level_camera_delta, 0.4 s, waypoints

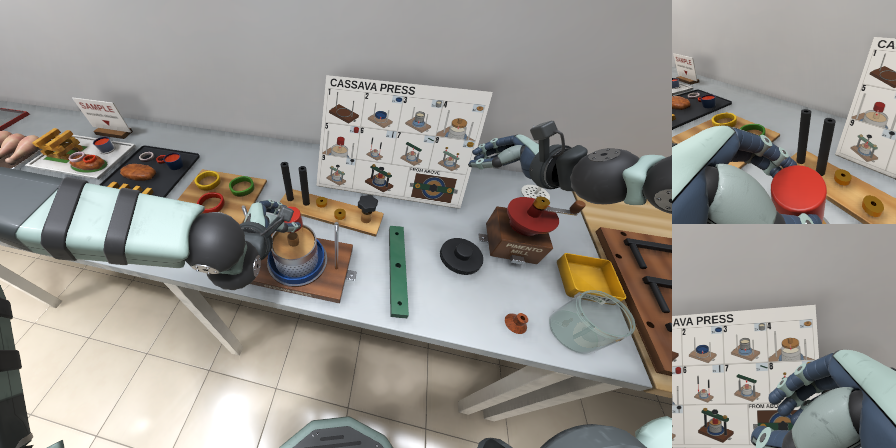R 266 341 443, -70 58 41, 51 1 86, 21, tips 13 23 104, 18 56 105, 4 55 105, -11 56 102. L -96 436 377, 58 63 52, 66 1 -75, 37, tips 12 -14 104, 19 -64 106, 5 -63 105, -8 -37 47. Base. Head -5 50. Camera 605, 0 77 64, 100 0 0

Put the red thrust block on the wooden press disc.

R499500500500500500499t500500500i500500500m500500499r500500500 L504517496500500500485t503482496i499509499m500509498r500500500 B500500500 E501500
